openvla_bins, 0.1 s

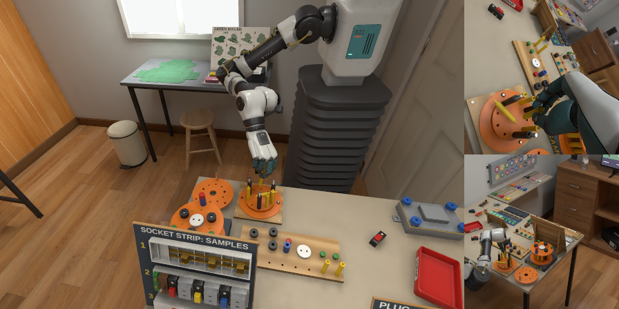R 98 56 761, -8 81 58, 44 55 -71, 3, tips 16 37 124, 24 56 126, 6 55 125, -10 43 56, -22 41 51. Base. Camera 685, -4 -76 -65

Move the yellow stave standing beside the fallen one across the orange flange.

126 130 127 129 139 135 0 128 128 128 128 128 128 128 128 128 128 128 128 128 128 128 128 128 128
